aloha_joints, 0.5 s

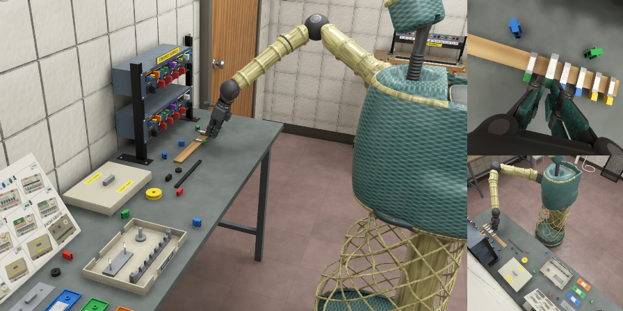R joints 117 34 43 99 -91 -47 64, 850 -196 933, 34 0 -94, 0 -100 0, 12. Torso joints 671. Base. Camera 83 1638 1851, 30 -83 -46, -93 -35 4
[2.038, 0.593, 0.758, 1.733, -1.593, -0.821, 1.110, 0.11, 0.671, 0.000, 0.000, 0.000]

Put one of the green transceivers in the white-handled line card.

[2.108, 0.691, 0.792, 1.683, -1.474, -0.912, 0.892, 0.00, 0.672, 0.000, 0.000, 0.000]
